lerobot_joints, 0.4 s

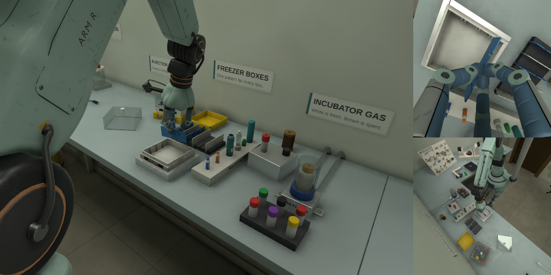R joints -24 29 96 11 42 13, 454 265 106, -1 21 -98, 100 4 0, 0, tips 0 -6 146, 5 4 145, -5 4 145. Torso joints 247. Base. Camera -43 -270 469, 68 56 -47, 65 -76 4
{"j1.pos": -24.2, "j2.pos": 29.2, "j3.pos": 96.3, "j4.pos": 11.1, "j5.pos": 42.4, "j6.pos": 13.4, "grip.pos": 0, "thumb_x.pos": 0.0, "thumb_y.pos": -6.5, "thumb_z.pos": 146.0, "index_x.pos": 4.8, "index_y.pos": 4.4, "index_z.pos": 145.4, "middle_x.pos": -4.9, "middle_y.pos": 4.5, "middle_z.pos": 145.4, "t1.pos": 247.0, "forward.pos": 0.0, "left.pos": 0.0, "turn_left.pos": 0.0}

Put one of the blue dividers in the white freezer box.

{"j1.pos": -24.0, "j2.pos": 30.0, "j3.pos": 97.0, "j4.pos": 11.5, "j5.pos": 41.0, "j6.pos": 12.9, "grip.pos": 33, "thumb_x.pos": 0.0, "thumb_y.pos": 24.5, "thumb_z.pos": 122.0, "index_x.pos": -29.5, "index_y.pos": -17.6, "index_z.pos": 108.0, "middle_x.pos": 29.0, "middle_y.pos": -16.6, "middle_z.pos": 108.4, "t1.pos": 247.0, "forward.pos": 0.0, "left.pos": 0.0, "turn_left.pos": 0.0}
